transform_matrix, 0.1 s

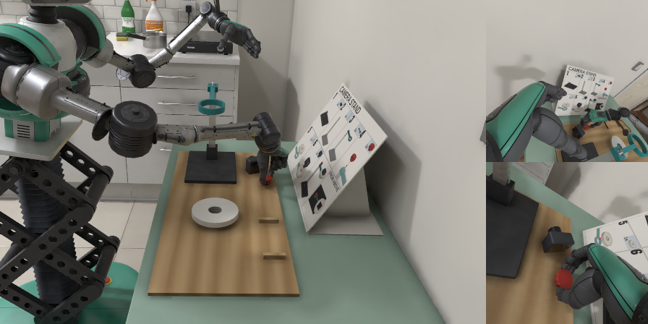R 637 -58 29, -1 0 -100, 34 94 0, 31, tips 15 24 124, 24 70 125, 6 70 125, -10 41 64, -21 39 58. L 555 264 330, -2 -89 -46, -100 0 5, 96, tips 15 12 123, 21 -106 124, 4 -106 125, -13 -107 122, -28 -104 102. Base. Camera 508 -1166 622, 5 90 -44, 100 -3 5
right matrix: -0.941 0.339 -0.009 0.637 0.339 0.941 0.005 -0.058 0.010 0.001 -1.000 0.029; gripper: 0.031; thumb: 0.015 0.024 0.124; index: 0.024 0.070 0.125; middle: 0.006 0.070 0.125; ring: -0.010 0.041 0.064; little: -0.021 0.039 0.058
left matrix: 0.041 -0.999 -0.023 0.555 -0.457 0.002 -0.889 0.264 0.888 0.047 -0.457 0.330; gripper: 0.096; thumb: 0.015 0.012 0.123; index: 0.021 -0.106 0.124; middle: 0.004 -0.106 0.125; ring: -0.013 -0.107 0.122; little: -0.028 -0.104 0.102
base: 0.000 0.000 0.000

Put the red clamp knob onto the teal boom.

right matrix: -0.940 0.340 -0.009 0.636 0.340 0.940 0.004 -0.058 0.010 0.001 -1.000 0.028; gripper: 0.016; thumb: 0.017 0.040 0.120; index: 0.023 0.063 0.124; middle: 0.006 0.063 0.122; ring: -0.010 0.041 0.061; little: -0.020 0.039 0.056
